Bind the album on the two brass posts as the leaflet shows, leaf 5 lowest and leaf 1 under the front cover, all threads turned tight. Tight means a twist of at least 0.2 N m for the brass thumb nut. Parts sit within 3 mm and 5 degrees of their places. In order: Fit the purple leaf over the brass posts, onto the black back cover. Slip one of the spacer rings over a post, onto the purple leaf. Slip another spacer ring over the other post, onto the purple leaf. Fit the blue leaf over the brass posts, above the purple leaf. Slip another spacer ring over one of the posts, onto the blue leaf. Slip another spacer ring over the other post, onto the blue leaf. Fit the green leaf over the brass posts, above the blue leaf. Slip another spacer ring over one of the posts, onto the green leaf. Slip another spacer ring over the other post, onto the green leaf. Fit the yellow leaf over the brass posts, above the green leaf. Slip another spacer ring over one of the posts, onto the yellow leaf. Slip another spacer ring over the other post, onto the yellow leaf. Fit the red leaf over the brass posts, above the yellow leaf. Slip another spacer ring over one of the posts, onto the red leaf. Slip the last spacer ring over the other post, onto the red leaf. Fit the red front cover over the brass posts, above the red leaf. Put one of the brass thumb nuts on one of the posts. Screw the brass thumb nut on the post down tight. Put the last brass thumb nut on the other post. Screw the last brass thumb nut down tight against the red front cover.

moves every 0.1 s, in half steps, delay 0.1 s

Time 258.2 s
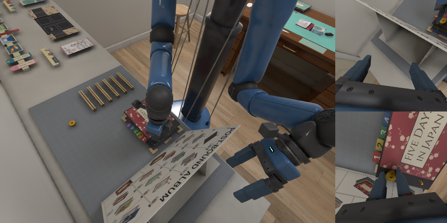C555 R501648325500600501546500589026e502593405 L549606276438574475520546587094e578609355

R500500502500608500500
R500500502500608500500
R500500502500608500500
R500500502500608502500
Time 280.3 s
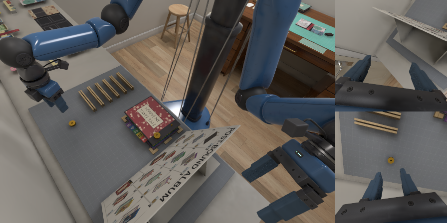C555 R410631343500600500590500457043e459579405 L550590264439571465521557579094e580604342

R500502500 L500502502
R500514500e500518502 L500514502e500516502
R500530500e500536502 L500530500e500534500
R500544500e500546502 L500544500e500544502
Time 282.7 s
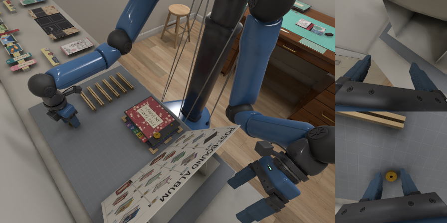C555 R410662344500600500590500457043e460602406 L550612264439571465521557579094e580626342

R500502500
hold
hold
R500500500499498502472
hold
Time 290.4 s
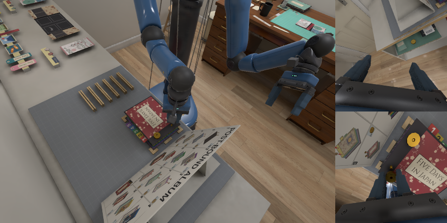C555 R517644341500600500400500505026e493601416 L610612337465571439478557579094e596626419

R498502490
R498502490
R498504492
R499504494
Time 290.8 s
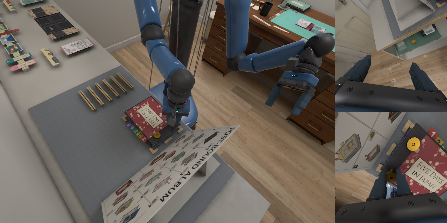C555 R516645339500600500400500505026e493599414 L610612337465571439478557579094e596626419

R499506496
R500506498
R500506500
R499508502
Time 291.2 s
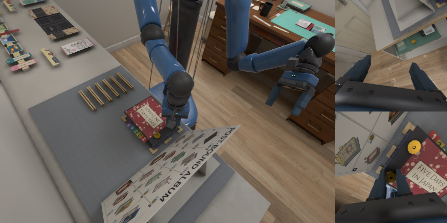C555 R516646338500600500400500505026e492598413 L610613337465571439478557579094e596626419

R499506502
R500504500
hold
hold
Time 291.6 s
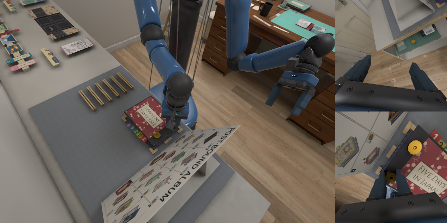C555 R516648338500600500400500505026e492599414 L610612337465571439478557579094e596626419

hold
R500502500500546500500
R500502500500592500500
R500502500500606500500
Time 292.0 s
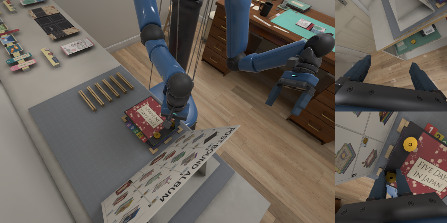C555 R516648338500600500407500538026e492599414 L610612337465571439478557579094e596626419

R500502500500606500500
R500502500500606500500
R502502500500608500500
R502502500500608500500
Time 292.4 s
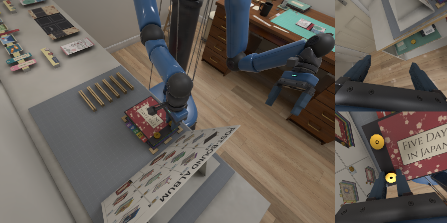C555 R516648338500600500454499589026e492599414 L610612337465571439478557579094e596626419

R502502500498606500500
R501502498498606500500
R501502498500608498500
R501502498500608498500
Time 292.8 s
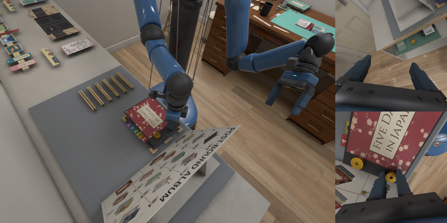C555 R516648338500600500543500590026e492599414 L610612337465571439478558579094e596626419

R501502498500608500500
R501502498500608500500
R501502496498606500500
R501502496498606500500
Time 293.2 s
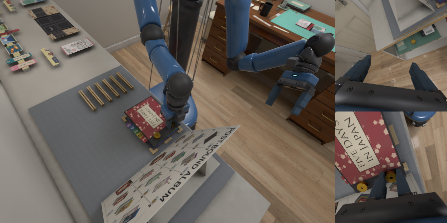C555 R516648338500600501592500540026e492599414 L610612337465571439478558579094e596626419

R499502496498608500500
R499502496498608500500
R499502496498608500500
R499502496498608500500
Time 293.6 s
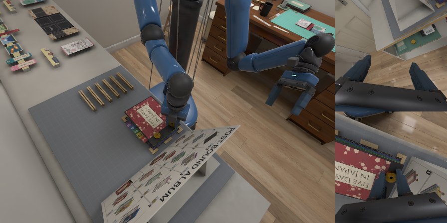C555 R516648338500600500588500452026e492599414 L610612337465571439478557579094e596626419

R497502497500608500500
R497502497500608500500
R497502497498608500500
R497502497498608500500
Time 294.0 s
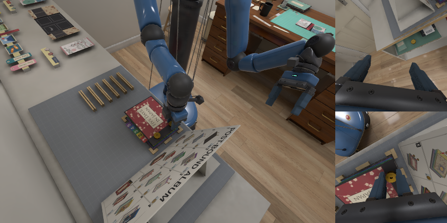C555 R516648338500600500524500403026e492599414 L610612337465571439478557579094e596626419

R496502499500606500500
R496502499500606500500
R496502499500608502500
R496502499500608502500
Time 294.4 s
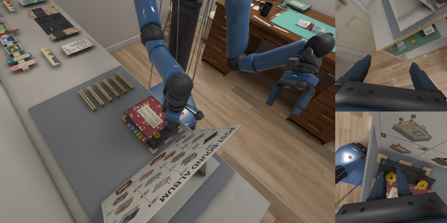C555 R516648338500600500456500410026e492599414 L610613337465571439478557579094e596626419

R496504501500600500510
R496502501500562500500
R496502501500522502500
hold
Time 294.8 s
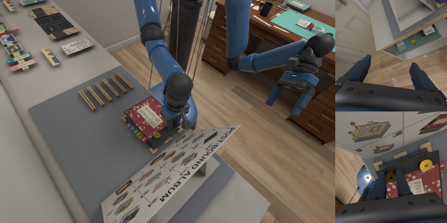C555 R516648338500600500414500449026e492599414 L610613337465571439478557579094e596626419

hold
R500500500
R500500502500492500500
R502498501500454500500
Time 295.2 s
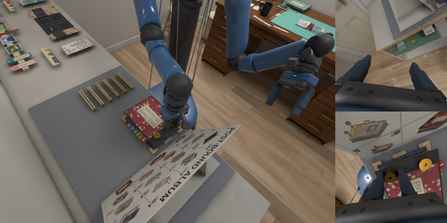C555 R516649338500600500414500449036e492599414 L610612337465571439478557579094e596626419

R500498500500414500500
R500500500500396500500
R500500500500392500500
R500500500500392500500
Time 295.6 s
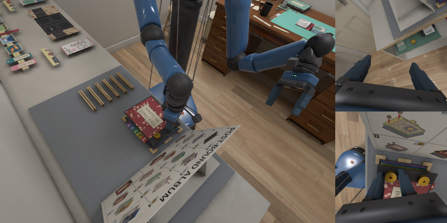C555 R516648338500600500462500407036e492599414 L610612337465571439478557579094e596626419

R500498500500392500500
R500498500500392500500
R500498500500392500500
R498500500500392500500
